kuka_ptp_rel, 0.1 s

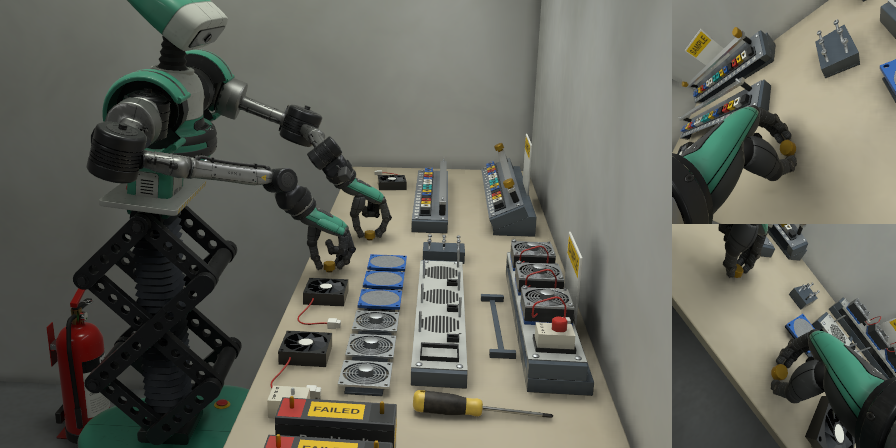R joints 87 87 -98 122 66 -39 23, 450 -298 881, 1 1 -100, 93 36 1, 26, tips 15 25 125, 23 66 126, 6 67 126, -10 40 66, -21 39 59. L joints 76 3 -83 81 32 -96 95, 522 -83 880, 0 0 -100, -93 -36 0, 28, tips 15 -25 124, 24 -68 125, 6 -69 125, -10 -40 66, -22 -39 59. Torso joints 257. Base. Camera 647 -1953 1509, -10 95 -31, 99 11 -1

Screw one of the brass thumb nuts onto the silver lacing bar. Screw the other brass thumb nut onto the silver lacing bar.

R: GRIP(15.5)
R: SET_thumb({thumb_x 0.0, thumb_y 2.1, thumb_z 0.3})
R: SET_index({index_x 0.0, index_y -2.7, index_z 0.0})
R: SET_middle({middle_x 0.0, middle_y -2.0, middle_z 0.0})
L: GRIP(21.6)
L: SET_thumb({thumb_x 0.1, thumb_y -2.1, thumb_z 0.0})
L: SET_index({index_x 0.0, index_y 1.6, index_z 0.0})
L: SET_middle({middle_x 0.0, middle_y 1.6, middle_z 0.0})
